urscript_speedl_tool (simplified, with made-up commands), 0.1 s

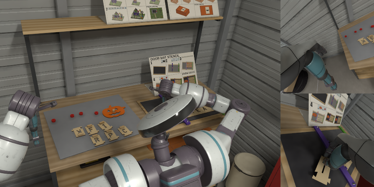R 238 962 1385, 1 100 -1, 51 0 86, 6, tips 22 43 153, 30 70 154, 5 70 154. L -431 718 795, -1 100 0, 66 0 -75, 119, tips 21 14 152, 30 -130 154, 6 -130 154. Base. Camera 1021, 3 53 85, 100 -6 0

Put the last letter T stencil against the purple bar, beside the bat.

right: speedl(in_tool([0.022, 0.111, -0.008, -0.09, -0.02, -0.62]), a=5)
right: rq_move(255)
right: set_thumb([0.000, 0.000, 0.000])
right: set_index([0.000, 0.000, 0.000])
right: set_middle([0.000, 0.000, 0.000])
left: speedl(in_tool([0.000, 0.000, 0.000, 0.00, 0.00, 0.00]), a=5)
left: rq_move(0)
left: set_thumb([0.000, 0.000, 0.000])
left: set_index([0.000, 0.000, 0.000])
left: set_middle([0.000, 0.000, 0.000])
set_base([0.000, 0.000, 0.00])
